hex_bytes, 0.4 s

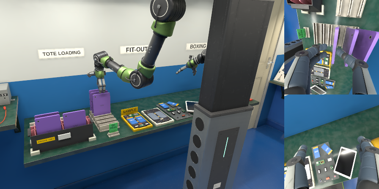R 365 424 1561, -20 76 62, 97 5 25, 126, tips 0 -75 146, 12 74 147, -12 74 147. L -265 494 1289, 7 99 -15, -46 16 87, 23, tips 0 21 145, 12 -20 147, -12 -19 146. Base. Camera 1542, 1 37 93, 100 -3 0

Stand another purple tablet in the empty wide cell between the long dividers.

8008008008008008000008008008008008008008008008007F281381A800800800D168007EC7FA80080E7FA80080E7FA800800800
